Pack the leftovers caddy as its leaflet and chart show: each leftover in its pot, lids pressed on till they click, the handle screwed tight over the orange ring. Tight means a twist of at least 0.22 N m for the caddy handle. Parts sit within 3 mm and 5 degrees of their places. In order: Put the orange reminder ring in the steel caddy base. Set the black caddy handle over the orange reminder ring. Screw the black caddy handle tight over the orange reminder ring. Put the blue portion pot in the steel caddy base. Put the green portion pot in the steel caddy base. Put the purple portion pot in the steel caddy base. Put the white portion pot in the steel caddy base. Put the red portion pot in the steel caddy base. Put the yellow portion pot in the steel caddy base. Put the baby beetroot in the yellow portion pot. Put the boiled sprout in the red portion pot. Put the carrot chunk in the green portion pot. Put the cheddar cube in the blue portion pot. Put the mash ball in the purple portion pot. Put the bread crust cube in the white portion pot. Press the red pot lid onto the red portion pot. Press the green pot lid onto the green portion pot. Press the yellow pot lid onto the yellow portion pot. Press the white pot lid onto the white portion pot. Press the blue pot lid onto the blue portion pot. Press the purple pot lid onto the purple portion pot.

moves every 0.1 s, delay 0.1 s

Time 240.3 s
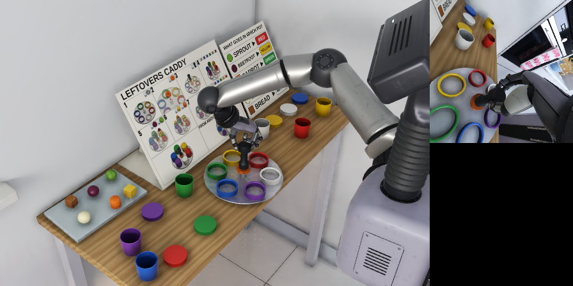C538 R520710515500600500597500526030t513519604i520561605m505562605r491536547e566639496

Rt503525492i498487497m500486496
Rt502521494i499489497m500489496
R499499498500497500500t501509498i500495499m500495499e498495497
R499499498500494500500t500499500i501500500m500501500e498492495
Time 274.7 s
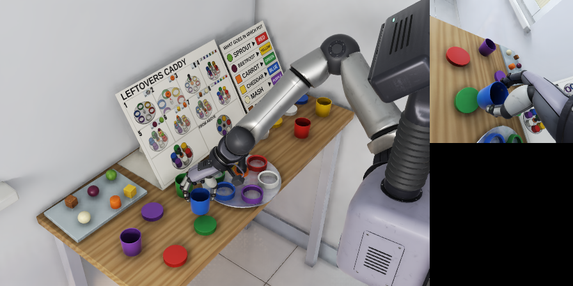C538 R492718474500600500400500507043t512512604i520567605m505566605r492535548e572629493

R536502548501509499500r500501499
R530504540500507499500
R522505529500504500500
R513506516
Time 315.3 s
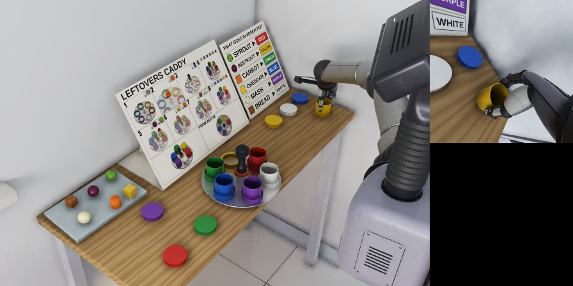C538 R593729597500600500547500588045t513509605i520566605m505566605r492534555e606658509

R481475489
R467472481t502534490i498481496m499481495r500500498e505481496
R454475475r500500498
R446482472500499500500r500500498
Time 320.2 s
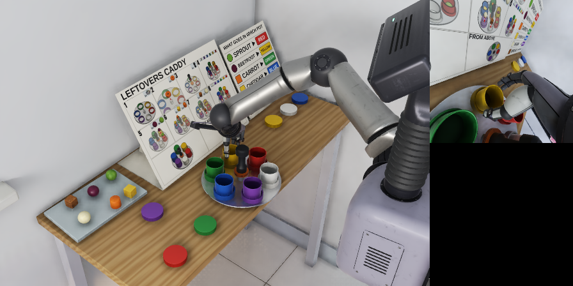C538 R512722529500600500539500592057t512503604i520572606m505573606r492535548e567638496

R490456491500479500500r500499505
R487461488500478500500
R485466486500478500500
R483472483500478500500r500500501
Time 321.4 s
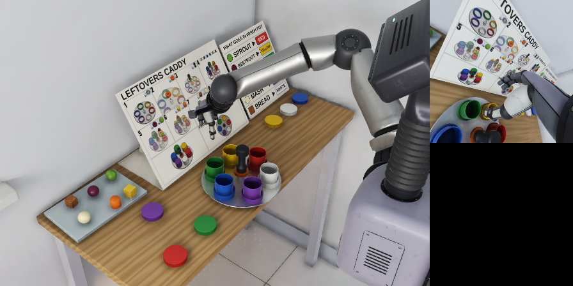C538 R493695513500600500459500591056t512505604i520573605m505573606r492534555e574626493

R475498477500478501500
R474499476500478501500
R474499476500478501500e489508500
R473499476500478500500e487509500
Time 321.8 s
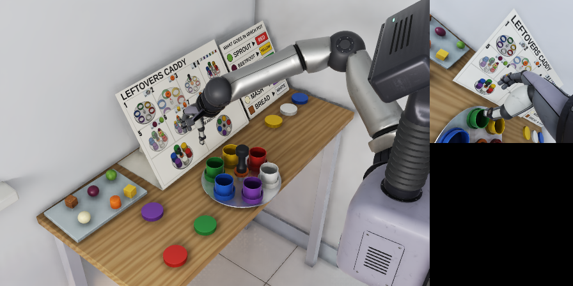C538 R484695505500600500436500577056t512505604i520573605m505573606r492534555e571627492

R473500476500478500500e486510499
R471500474500478500500e483510497
R469500473500478501500e481512496
R467501470500478500500e478514494
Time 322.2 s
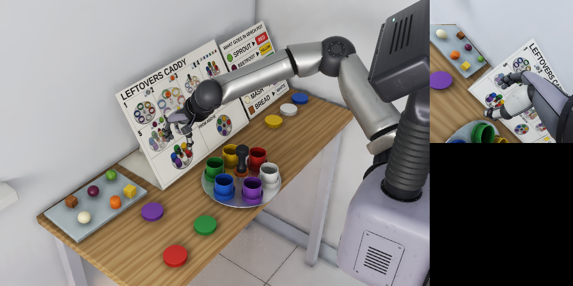C538 R476695498500600500420500560056t512505604i520573605m505573606r492534555e567630491

R466502470500479500500
R469504472500483500500
R474505477500488501500
R484505485
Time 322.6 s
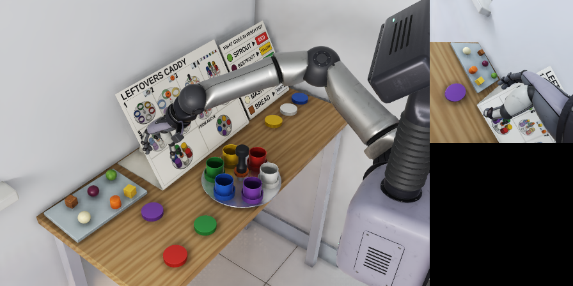C538 R464696488501600500408501538056t512505604i520573605m505573606r492534555e559635489

R493505492500497501500
hold
hold
hold
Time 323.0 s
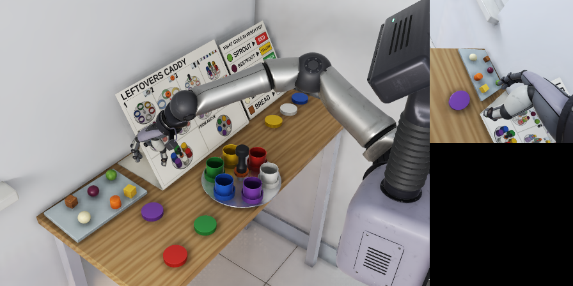C538 R460698484500600500405500533056t512505604i520573605m505573606r492534555e555637487

hold
R500499499
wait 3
B501503498
B505510494
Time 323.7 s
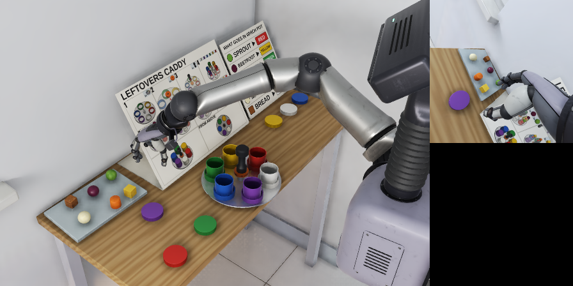C538 R460698485500600500406500533056t512505604i520573605m505573606r492534555e555637487

B511521488
B517533482
B521543476
B525551471
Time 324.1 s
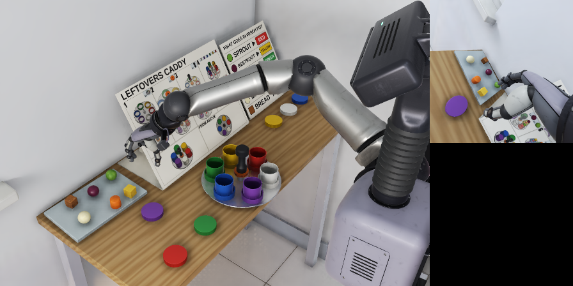C538 R452698484500600500407500537056t512505604i520573605m505573606r492534555e547637481

B529556468
B531559467
B531559466
B530558467
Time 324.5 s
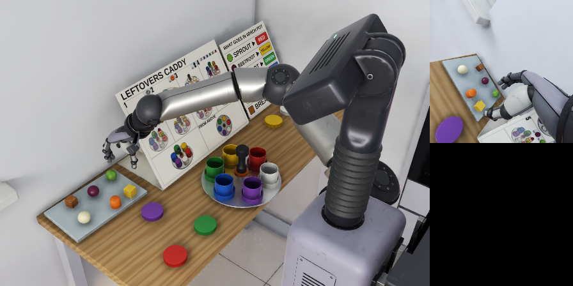C538 R438698483500600500411500546056t512505604i520573605m505573606r492534555e532637472

B528554469
B524547473
B519538478
B514529484
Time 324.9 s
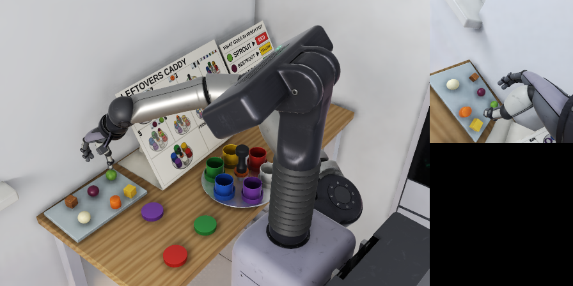C538 R426698484500600500415500552056t512505604i520573605m505573606r492534555e522637467

B509518490
hold
hold
hold
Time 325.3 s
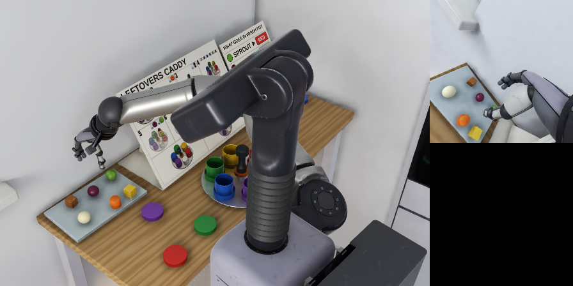C538 R422698484500600500416500555056t512505604i520573605m505573606r492534555e516637464

hold
hold
hold
hold
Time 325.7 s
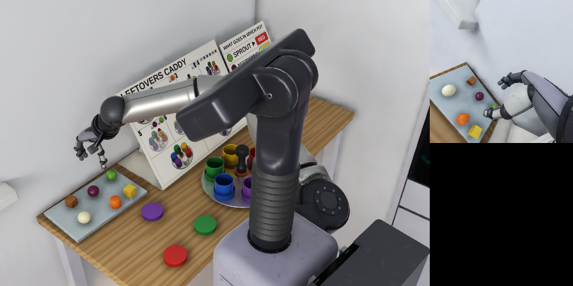C538 R423698484500600500416500554056t512505604i520573605m505573606r492534555e516637464

hold
R496500503
R491503508500501500500
R485514515500504500500
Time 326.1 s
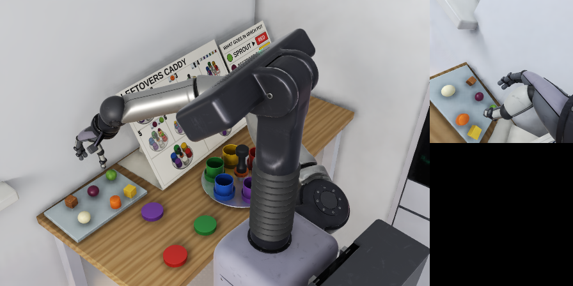C538 R422698485500600500416500555056t512505604i520573605m505573606r492534555e516637464

R483527519500507500500
R484541517500510500500
R488549512500511500500
R493548506501510500500e482527494
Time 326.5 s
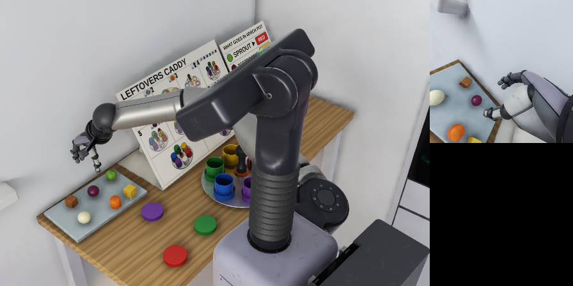C538 R416710492500600499422501563056t513505604i520573605m505573606r492534555e506647462

R497541502501507501500
R500528501501504501500
R500516499
R500507499
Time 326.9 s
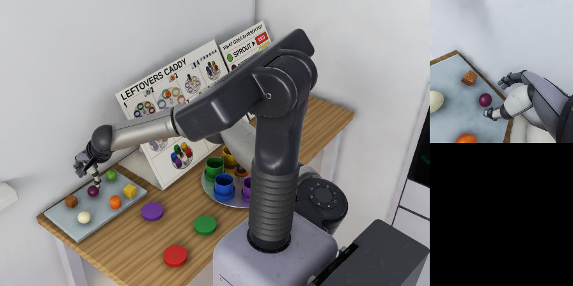C538 R416722493500600500427500568056t512505604i520573605m505573606r492534555e503653461

hold
hold
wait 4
R501498499
hold
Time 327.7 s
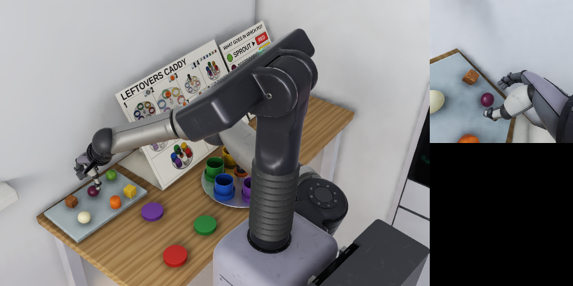C538 R415723493500600500427500568056t513505604i520573605m505573606r492534555e502654461

hold
hold
R502502500t500504500i500496500m500496500
R503506501t500505500i500495500m500495500
R503513501t500505500m500495500
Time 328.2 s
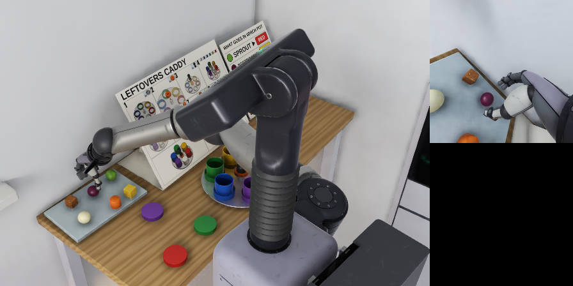C538 R416724493500600500427500568050t513508605i520570605m505571606r492534555e503654461

R501518500t500505500i500496500m500496500
R500519499t500504500i499498500
R500516499t501514498i499492499m500493498r500500499
R500509499t500504500i500497500m500497499r500500501
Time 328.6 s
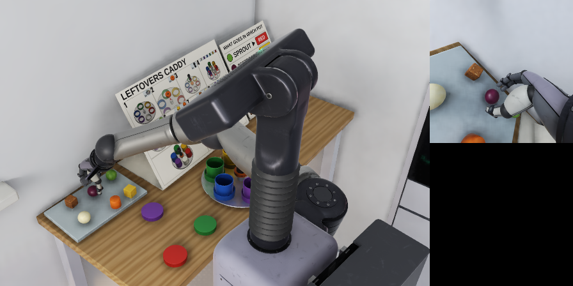C538 R416730493500600500427500568039t513514604i520565605m505566605r492534555e502657461

Rt500498500i500501500m500501500
Rm500503501r500500501
hold
hold
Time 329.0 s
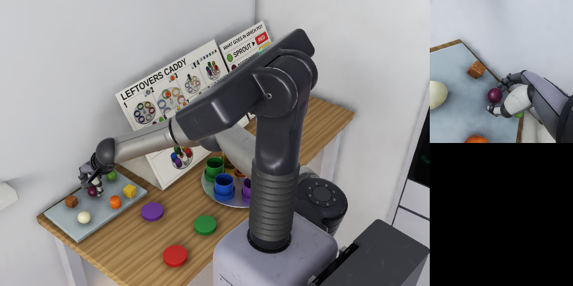C538 R416731493500600500427500568040t513513604i520566605m505566605r492534556e501658460

R500500498t500505500i500496500m500496500
Rt500508500i500491500m500492500
Rt500509499i500496500m500496499r500500499
Rt500502500i500498500m500498500
Rt500498500m500495500
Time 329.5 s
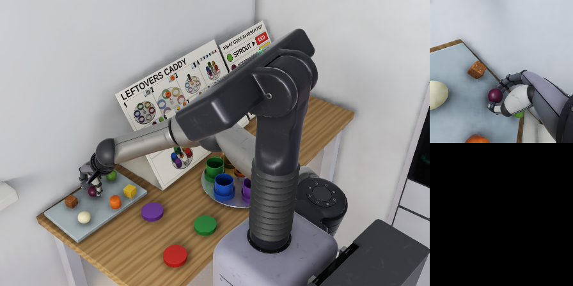C538 R416732493500600500427500568029t513519604i520561605m505561605r492534555e501658460

R501498499m500496500
R501491499m500498500r500500501
R502481500500501500500t501512498i500495499m500498499r500500499
R508466500500504500500t501517496i499492498m500494497r500500497
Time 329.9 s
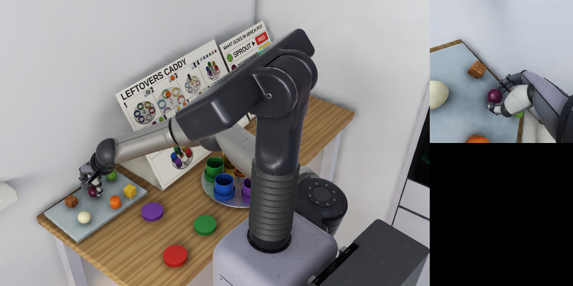C538 R416730493500600500427500568030t513517604i520560605m505558605r492534555e502656460

R517455500500506499500t501517496i499491498m500493497r500500497e518467507
R531451501500508500500t499497502i500500501m500499501r500500501
R496509498500498500500t499496502i501502501m500501502
R486527498t500504499i500498500m500497500r500501500
